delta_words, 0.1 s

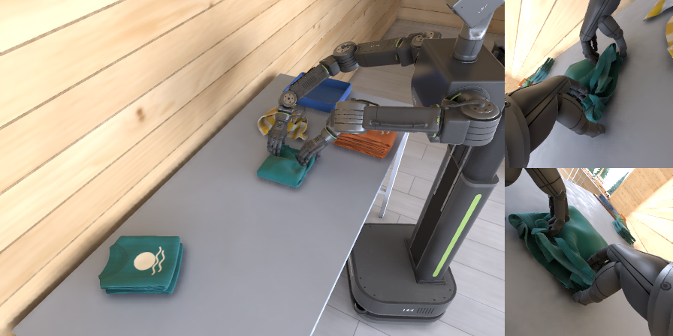R 65 963 1136, -6 99 -14, -38 -15 -91, 55, tips 12 6 105, 18 73 106, 3 74 105, -10 73 102, -23 76 92. L 176 965 1073, -11 99 -3, 96 12 25, 55, tips 13 -6 105, 18 -73 105, 3 -73 105, -11 -74 102, -23 -74 92. Base. Camera 981, -3 68 73, 100 5 0

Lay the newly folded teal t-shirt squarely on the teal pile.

R down 5 tipaway 0 close 4t501501499i500498500m500496500r500495500l500496500 L down 4 tipaway 0 close 16t500498499i500504500m500505500r500505500l500503500 B500500500
